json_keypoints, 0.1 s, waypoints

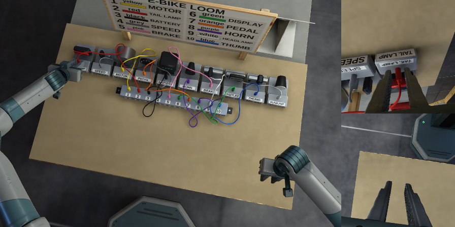R 448 -396 1033, -17 0 -98, 0 100 0, 28. L 807 459 874, 61 -1 -79, 1 100 0, 26. Base. Camera 340 -67 2308, 22 5 -98, 19 -98 -1
{"right": {"points": [469.0, -395.7, 1151.1, 448.0, -419.9, 1033.0, 448.0, -372.3, 1032.8]}, "left": {"points": [733.0, 459.3, 968.3, 806.9, 481.9, 873.6, 806.6, 435.5, 873.7]}, "base": [0.0, 0.0, 0.000]}

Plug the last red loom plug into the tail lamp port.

{"right": {"points": [467.7, -397.0, 1150.9, 447.6, -420.4, 1032.5, 447.7, -372.9, 1032.7]}, "left": {"points": [729.2, 458.9, 972.6, 802.7, 482.6, 877.6, 802.9, 435.0, 877.9]}, "base": [0.1, 0.8, 0.000]}
